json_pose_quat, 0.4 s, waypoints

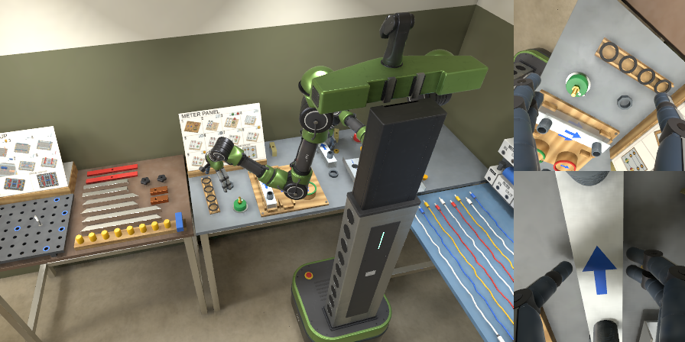R 563 -51 34, 0 0 -100, 2 -100 0, 63, tips 0 -41 146, 12 39 147, -12 39 146. L 287 584 201, 0 0 -100, 88 47 0, 126, tips 0 75 145, 12 -74 147, -12 -74 147. Base. Camera -987 693 1423, 71 -17 -68, -24 -97 -2
{"right": {"position": [0.563, -0.051, 0.034], "rotation": [0.001, 1.000, 0.008, 0.000], "gripper": 0.063, "thumb": [0.000, -0.041, 0.146], "index": [0.012, 0.039, 0.147], "middle": [-0.012, 0.039, 0.146]}, "left": {"position": [0.287, 0.584, 0.201], "rotation": [0.002, -0.514, -0.858, 0.002], "gripper": 0.126, "thumb": [0.000, 0.075, 0.145], "index": [0.012, -0.074, 0.147], "middle": [-0.012, -0.074, 0.147]}, "base": [0.000, 0.000, 0.000]}

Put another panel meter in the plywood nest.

{"right": {"gripper": 0.044, "thumb": [0.000, -0.032, 0.145], "index": [0.012, 0.031, 0.146], "middle": [-0.012, 0.032, 0.146]}, "left": {"rotation": [0.002, -0.514, -0.858, 0.001]}}
